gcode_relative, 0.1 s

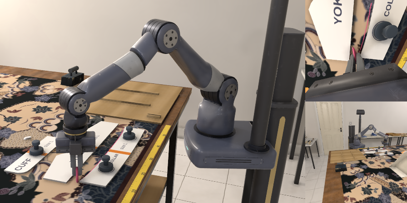R 546 334 33, 0 0 -100, -99 -12 0, 6. Base. Camera 381 1291 614, -5 -94 -35, -100 4 4

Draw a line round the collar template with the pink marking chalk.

G91 G1 X2.7 Y2.8 Z0.0 A0.5 B-0.2 C10.1 S5.3
